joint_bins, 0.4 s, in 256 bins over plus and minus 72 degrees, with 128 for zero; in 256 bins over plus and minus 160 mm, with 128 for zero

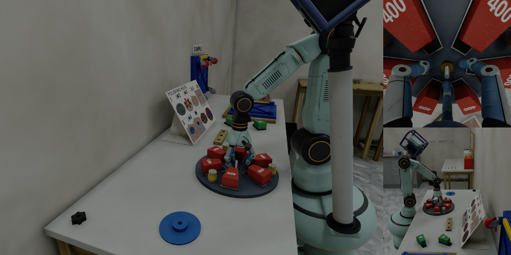R joints -19 -18 139 -6 47 23, 238 76 43, 0 0 -100, 100 -2 0, 55, tips 0 -36 146, 30 18 146, -31 18 146. Torso joints 87. Base. Camera 152 868 499, 31 -88 -36, -94 -33 0

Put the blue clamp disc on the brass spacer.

111 130 112 125 143 145 104 128 128 128 128 128 128 128 128 128 128 128 128 128
